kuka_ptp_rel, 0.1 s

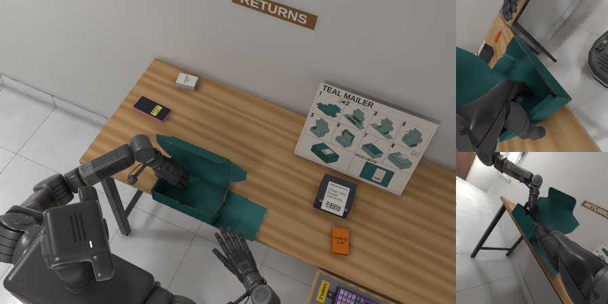R joints -25 58 -6 117 109 -28 -70, 320 -230 830, 27 38 -89, 54 70 46, 30, tips 56 104 74, 27 144 96, 4 153 102, -18 145 97, -40 123 85. L joints 40 23 -43 88 58 -76 -54, 486 87 825, 20 15 -97, -3 99 15, 75, tips 15 -2 124, 20 -92 125, 4 -92 125, -13 -92 122, -26 -90 109. Torso joints 328. Base. Camera -139 -363 2257, 49 19 -85, 43 -90 5

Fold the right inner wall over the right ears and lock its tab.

R: PTP_REL {A1 0.55, A2 2.57, A3 -3.77, A4 1.00, A5 -5.23, A6 5.64, A7 6.61}
R: GRIP(29.4)
L: PTP_REL {A1 -0.12, A2 -0.03, A3 -0.26, A4 0.03, A5 -0.49, A6 0.23, A7 -0.01}
L: GRIP(74.8)
